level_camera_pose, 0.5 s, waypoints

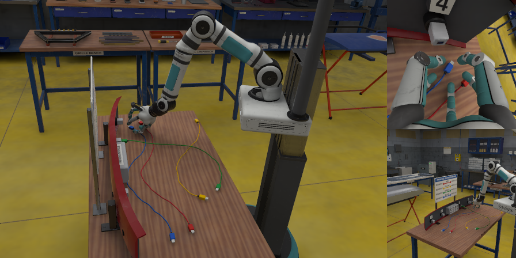R -250 863 1536, -67 65 36, 62 24 75, 58, tips 0 -33 147, 32 -10 147, 20 27 147, -27 35 148, -42 -13 148. Base. Camera 910, 3 50 87, 100 -7 0
R438716634433565536562524575058t500500500i500500500m500500500r500500500l500500500 B500500500

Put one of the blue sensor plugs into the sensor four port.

R436708631432564536562524575050r507492499l510502499
